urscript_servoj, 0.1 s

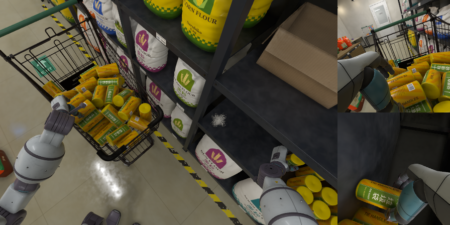R joints 75 60 -97 70 -17 -41 50, 791 -709 812, 30 -86 -42, 94 34 0, 50, tips 22 22 153, 30 93 154, 6 92 154. L joints 9 13 -1 128 -33 -95 75, 525 391 877, 29 14 -95, -23 -95 -21, 90, tips 21 -3 153, 30 -113 154, 6 -113 154. Torso joints 527. Base. Camera 349 -226 1675, 42 19 -89, 44 -90 2
servoj([1.3052, 1.0411, -1.6953, 1.2152, -0.2993, -0.7222, 0.8763]) # right
rq_move(147) # right
set_thumb([0.022, 0.022, 0.153]) # right
set_index([0.030, 0.093, 0.154]) # right
set_middle([0.006, 0.092, 0.154]) # right
servoj([0.1545, 0.2291, -0.0206, 2.2283, -0.5727, -1.6622, 1.3015]) # left
rq_move(62) # left
set_thumb([0.021, -0.003, 0.153]) # left
set_index([0.030, -0.113, 0.154]) # left
set_middle([0.006, -0.113, 0.154]) # left
set_torso([0.527])
set_base([0.000, 0.000, 0.0000])

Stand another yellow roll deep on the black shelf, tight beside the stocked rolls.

servoj([1.3037, 1.0387, -1.6930, 1.1935, -0.3145, -0.7011, 0.8798]) # right
rq_move(180) # right
set_thumb([0.023, 0.046, 0.148]) # right
set_index([0.030, 0.078, 0.151]) # right
set_middle([0.007, 0.085, 0.153]) # right
servoj([0.1627, 0.2346, -0.0255, 2.2080, -0.5727, -1.6595, 1.2917]) # left
rq_move(72) # left
set_thumb([0.021, -0.007, 0.153]) # left
set_index([0.030, -0.108, 0.154]) # left
set_middle([0.005, -0.110, 0.154]) # left
set_base([0.000, 0.000, 0.0003])
